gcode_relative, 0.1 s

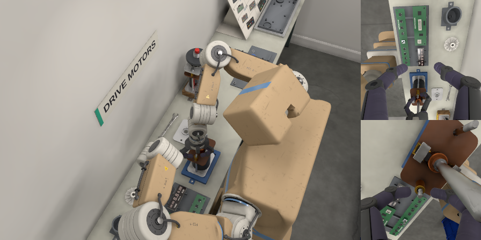R 274 -24 156, 1 0 -100, -86 -51 -1, 30, tips 0 -23 130, 0 23 130. L 296 219 316, 0 0 -100, 100 1 0, 46, tips 0 31 146, 0 -31 146. Base. Camera 3 563 1388, 28 -49 -83, -89 -45 -4

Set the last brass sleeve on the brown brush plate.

T1 G91 G1 X1.0 Y-14.2 Z6.5 A0.0 B0.0 C0.0 S29.4
T2 G91 G1 X0.0 Y0.0 Z0.0 A0.0 B0.0 C0.0 S46.1
